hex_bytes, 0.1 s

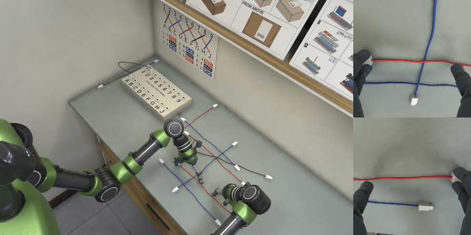R 196 1191 556, -8 99 10, 67 13 -73, 123, tips 0 -70 145, 12 70 146, -12 69 146. L 53 1193 719, 8 99 -8, 68 -12 -73, 123, tips 0 70 146, 12 -70 146, -12 -70 146. Base. Camera 1218, 0 76 65, 100 0 0

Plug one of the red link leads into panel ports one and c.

7FE80482A8008008000868008008008008008008008008007FE7FA82C800800800084800800800800812802800800800800800800
